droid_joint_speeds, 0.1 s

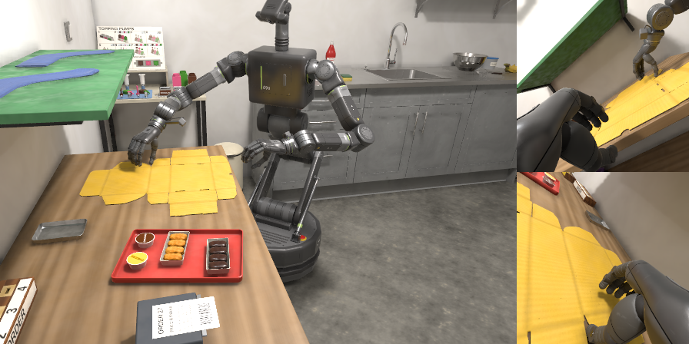R joints 58 39 -51 79 30 -48 37, 688 -270 26, 31 1 -95, 95 3 31, 56, tips 14 12 124, 21 83 126, 4 83 125, -12 83 122, -27 86 109. L joints 28 39 -33 104 79 -22 -33, 543 100 48, 47 -51 -72, -49 52 -70, 36, tips 15 -21 124, 21 -73 125, 4 -72 125, -12 -73 122, -28 -75 109. Torso joints 235. Base. Camera 1689 670 595, -82 -38 -42, -43 90 2

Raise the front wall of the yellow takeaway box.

[-0.08, -0.11, 0.01, 0.25, -0.26, -0.24, 0.24, 0.40, 0.000, 0.000, 0.000, 0.000, 0.000, 0.000, 0.000, 0.000, 0.000, 0.000, 0.000, 0.000, 0.000, 0.000, 0.000, 0.00, 0.00, 0.00, 0.00, 0.00, 0.00, 0.00, 0.62, 0.000, 0.000, 0.000, 0.000, 0.000, 0.000, 0.000, 0.000, 0.000, 0.000, 0.000, 0.000, 0.000, 0.000, 0.000, 0.000, 0.000, 0.000, 0.00]
